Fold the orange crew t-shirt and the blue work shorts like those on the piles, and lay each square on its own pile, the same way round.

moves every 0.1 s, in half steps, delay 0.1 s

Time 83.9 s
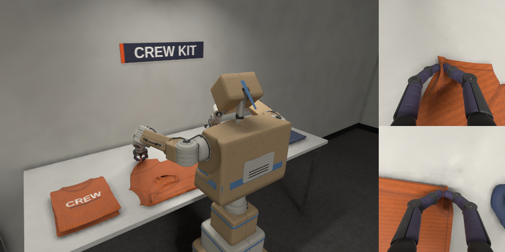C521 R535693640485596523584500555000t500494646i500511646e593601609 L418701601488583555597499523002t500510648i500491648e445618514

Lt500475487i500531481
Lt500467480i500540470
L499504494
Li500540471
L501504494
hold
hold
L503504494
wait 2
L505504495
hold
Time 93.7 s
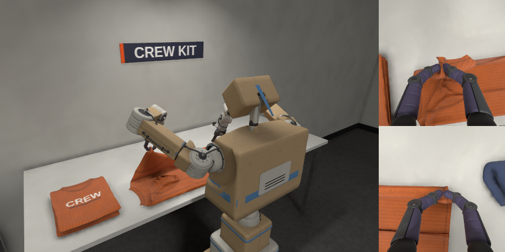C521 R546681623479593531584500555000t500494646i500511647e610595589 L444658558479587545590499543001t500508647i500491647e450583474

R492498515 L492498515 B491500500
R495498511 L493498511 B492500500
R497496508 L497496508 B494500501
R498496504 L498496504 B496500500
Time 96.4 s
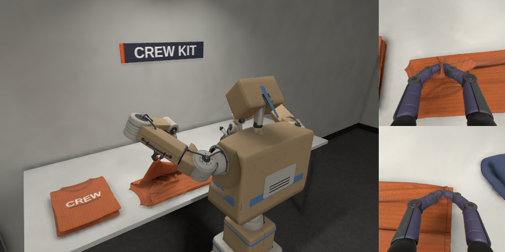C521 R552684614468582548584500555000t500494646i500511647e621598587 L457665539469579553587500550001t500508647i500491647e449585464

R512508483509500505500 L522524468506496503500
R510510485511500505500 L520526470506496503500
R508510487511500507500 L520530470505496505500e505510525
R508512487511500507500 L520530470505496505500e514510536
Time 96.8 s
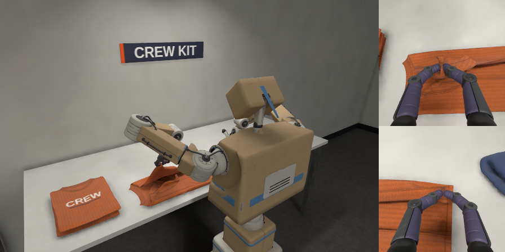C521 R554686611465576554584500555000t500494646i500511647e622600587 L461670533466576556585500552001t500508647i500491647e449587466

R510514487509500507500 L519532472505496505500e515512540
R510512487509500507500 L517532474505496505500
R510514487509500507500 L517534476505496505500
R505514489509500505500 L517536478505496505500
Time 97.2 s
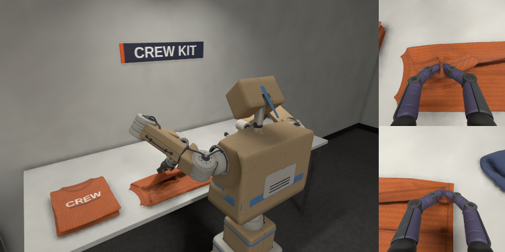C521 R556689609461571559584500555000t500494646i500511647e623604588 L464677528462572558584500554001t500508647i500491647e452589474

R505516489509500505500e502530504 L515538478506498503500
R503514490509498505500e512534503 L514538480506500503500
R505514491509500505500e516538502 L512538479504500504500e551532562
R505514493507500505500 L512536483504500504500e566524570
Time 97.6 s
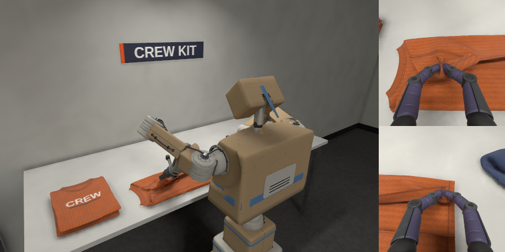C521 R556692608459566563583500555000t500494646i500511647e624610588 L467685525461569560584500555001t500508647i500491647e458596485

R505514493505500505500 L510532487e574524569
R503508494506500503500 L507524491504498502500e557530549
R503504494504500502500e508514499 L505516493e529532528
R500500496e510510499 L503508492
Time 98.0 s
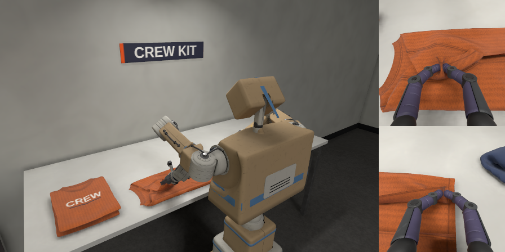C521 R557695607457562566584499555000t500494646i500511647e626615589 L468692523460567562584500555001t500508647i500491647e472601498

hold
hold
hold
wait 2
R496496496
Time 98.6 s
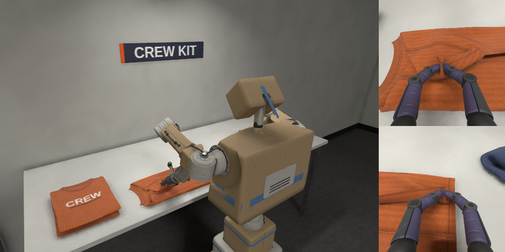C521 R557696607457562566584500555000t500494646i500511647e627616588 L468693523459567562583500555001t500508647i500491647e474604500

L503498492
hold
hold
hold
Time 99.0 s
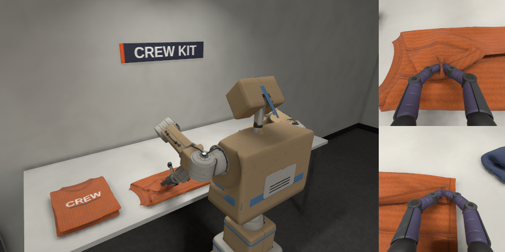C521 R557696607457562566584500555000t500494646i500511647e627616588 L468693522459567562583500555001t500508647i500491647e474604500

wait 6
R498492500 L502492496
R498488502 L502486498
R495484507 L498482504
R493484509 L495482507502502500500
R490488513502500500500 L492486513t500482491i500525487
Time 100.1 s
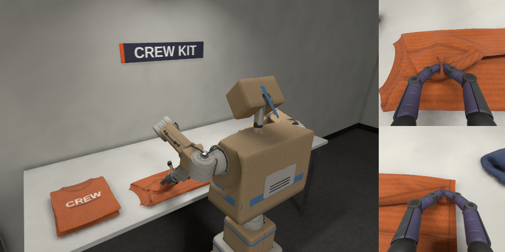C521 R556694608457562566584500555000t500494646i500511647e627615589 L467691523459567562583500555001t500508647i500491647e471601498

R488492513502500502500 L492494515504502500500t500483491i500523488
R490498513504500502500 L492502513504500502500t500482491i500525487
R493502509504500502500 L495506509504500502500t500479489i500528484
R497504506504500502500 L499508506t500480490i500527486
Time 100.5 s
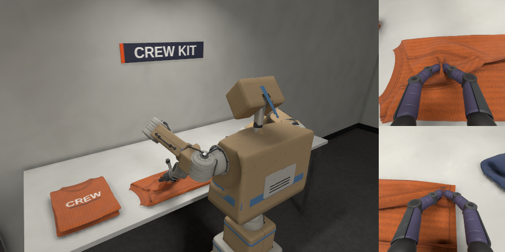C521 R554693611456560567584500555000t500494646i500511647e627614589 L465690527458565563584500555001t500508647i500491647e462600491

R498504502e502510500 L500506504504500500500t500483492i500523489
R498500500e506510501 Le489512489
hold
hold
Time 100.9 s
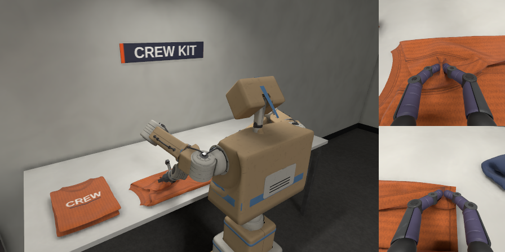C521 R553694612456559568584500555000t500494646i500511647e627616588 L464691529458564565584500555001t500508647i500491648e460603489

hold
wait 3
L506498499
hold
hold
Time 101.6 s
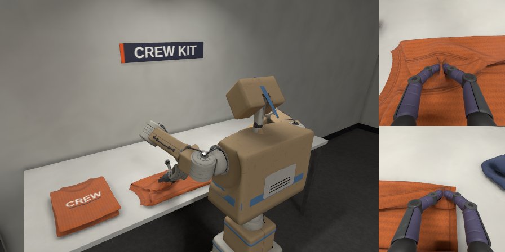C521 R553694612456559568584500555000t500494646i500511647e627616588 L464691529458564565584500555001t500508647i500491648e460603489

L502496496
hold
hold
hold
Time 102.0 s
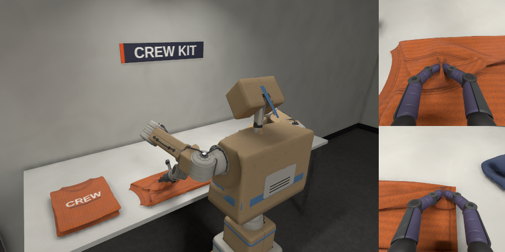C521 R553694612456559568584500555000t500494646i500511647e627616589 L464691529458564565584500555001t500508647i500491648e460603489

hold
R498494500 L502486500498500500500e482496478
R496488502498500498500 L498474504496500498500e463488457
R493482505496500498500 L493460509496500498500e458480443
R493480507494500497500 L490450517494500497500e461480441
